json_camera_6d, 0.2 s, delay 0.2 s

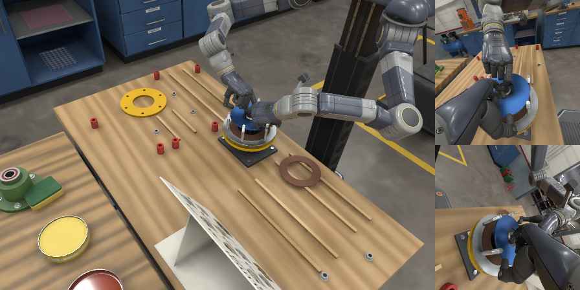R 70 -112 1210, -11 88 46, 92 27 -29, 22, tips 16 22 107, 16 73 109, 6 46 63, -10 43 56, -22 42 51. L 156 -77 1179, 10 41 91, 92 31 -24, 22, tips 16 -22 107, 17 -73 109, 6 -45 63, -10 -43 56, -22 -41 51. Base. Camera 896, 4 -72 -70
{"right": {"position": [0.070, -0.112, 1.210], "rotation": [0.380, -0.390, 0.839, 0.918, 0.271, -0.290], "gripper": 0.022, "thumb": [0.016, 0.022, 0.107], "index": [0.016, 0.073, 0.109], "middle": [0.006, 0.046, 0.063], "ring": [-0.010, 0.043, 0.056], "little": [-0.022, 0.042, 0.051]}, "left": {"position": [0.156, -0.077, 1.179], "rotation": [0.379, -0.858, 0.348, 0.920, 0.308, -0.244], "gripper": 0.022, "thumb": [0.016, -0.022, 0.107], "index": [0.017, -0.073, 0.109], "middle": [0.006, -0.045, 0.063], "ring": [-0.010, -0.043, 0.056], "little": [-0.022, -0.041, 0.051]}, "base": [0.000, 0.000, 0.000]}

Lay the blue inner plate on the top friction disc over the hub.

{"right": {"position": [0.070, -0.114, 1.210], "rotation": [0.376, -0.390, 0.841, 0.919, 0.269, -0.287], "gripper": 0.025, "thumb": [0.016, 0.020, 0.107], "index": [0.017, 0.075, 0.109], "middle": [0.006, 0.045, 0.068], "ring": [-0.010, 0.042, 0.060], "little": [-0.022, 0.040, 0.054]}, "left": {"position": [0.156, -0.077, 1.178], "rotation": [0.377, -0.858, 0.348, 0.920, 0.305, -0.244], "gripper": 0.026, "thumb": [0.016, -0.020, 0.107], "index": [0.016, -0.075, 0.108], "middle": [0.006, -0.044, 0.068], "ring": [-0.010, -0.042, 0.059], "little": [-0.022, -0.041, 0.054]}, "base": [0.000, 0.000, 0.000]}
